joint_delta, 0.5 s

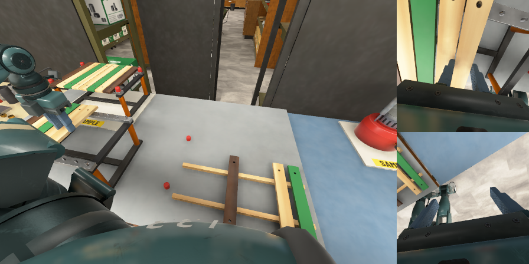R joints -10 99 27 121 -74 99 -144, 329 -378 260, 0 0 -100, 0 -100 0, 110. L joints 95 117 -90 105 89 -95 5, 216 596 170, 0 0 -100, 29 -96 0, 34. Torso joints 386. Base. Head 30 45. Camera 100 40 517, 62 35 -70, 49 -87 0

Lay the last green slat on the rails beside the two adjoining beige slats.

R500500500500500500500500 L499497525501507477504515 B500500500
